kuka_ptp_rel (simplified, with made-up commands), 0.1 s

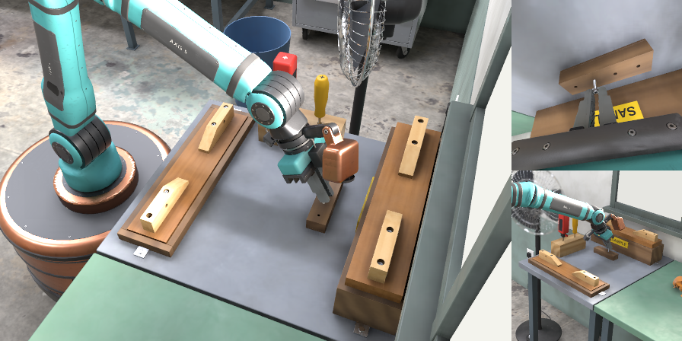R joints -1 10 103 0 37 0, 847 9 58, 51 0 -86, -1 100 0, 8. Camera 1087 -575 800, -39 56 -73, 84 54 -3

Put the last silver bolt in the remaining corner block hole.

PTP_REL {A1 -0.07, A2 -0.29, A3 -0.77, A4 -0.05, A5 1.06, A6 0.10}
GRIP(0.0)
